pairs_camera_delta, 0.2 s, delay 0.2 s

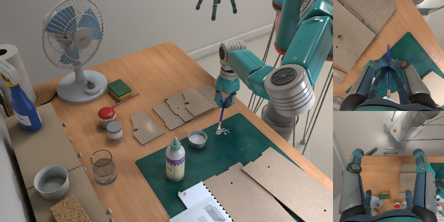R 195 -400 1255, 2 72 69, -25 67 -70, 126, tips 0 -73 123, 72 0 123, 0 72 123, -72 0 123. L 204 -26 1133, 0 73 69, 87 -34 36, 2, tips 0 7 122, 9 0 123, 0 -9 123, -9 0 123. Camera 1610, -1 -72 -69

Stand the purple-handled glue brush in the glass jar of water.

R: position x=+0 y=+0 z=+0 | L: position x=-82 y=-37 z=-43 rotation rx=+4.9 ry=-15.4 rz=-3.6 grip=-2 thumb thumb_x=+0 thumb_y=-4 thumb_z=-2 index index_x=-8 index_y=+0 index_z=-4 middle middle_x=+0 middle_y=+8 middle_z=-4 ring ring_x=+8 ring_y=+0 ring_z=-4
